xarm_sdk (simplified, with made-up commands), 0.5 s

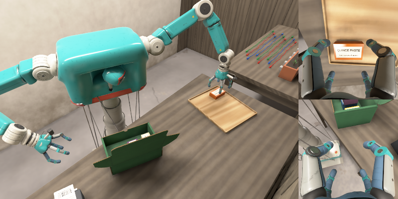R 297 -295 871, 18 69 -71, 57 -65 -49, 91, tips 0 -52 123, 53 0 123, 0 53 123, -53 0 123. L 184 670 860, 2 2 -100, 85 -53 1, 107, tips 0 60 123, 60 0 123, 0 -60 124, -60 0 123. Base. Camera 954 -120 1676, -69 27 -67, 38 92 -2
right.set_servo_cartesian([296.7, -295.4, 870.8, -145.1, -30.7, 21.7])
right.set_gripper_position(617)
right.move_thumb(0.0, -52.3, 122.7)
right.move_index(52.6, 0.0, 123.2)
right.move_middle(0.0, 52.6, 123.1)
right.move_ring(-52.8, 0.0, 123.2)
left.set_servo_cartesian([184.4, 670.0, 860.1, 179.6, -1.4, 57.8])
left.set_gripper_position(722)
left.move_thumb(0.0, 60.2, 123.2)
left.move_index(60.1, 0.0, 123.3)
left.move_middle(0.0, -60.3, 123.6)
left.move_ring(-60.1, 0.0, 123.5)
base.move(0.0, 0.0, 0.0)

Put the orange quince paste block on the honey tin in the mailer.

right.set_servo_cartesian([297.0, -295.1, 870.7, -145.1, -30.6, 21.7])
right.move_thumb(0.0, -52.5, 122.7)
right.move_index(53.1, 0.0, 123.2)
right.move_middle(0.0, 52.9, 123.0)
right.move_ring(-53.2, 0.0, 123.1)
left.set_servo_cartesian([183.3, 666.3, 806.7, 179.6, -1.5, 57.8])
left.set_gripper_position(724)
left.move_thumb(0.0, 59.7, 123.1)
left.move_index(59.7, 0.0, 123.2)
left.move_middle(0.0, -60.6, 123.5)
left.move_ring(-60.5, 0.0, 123.4)
base.move(0.0, 0.1, 0.0)
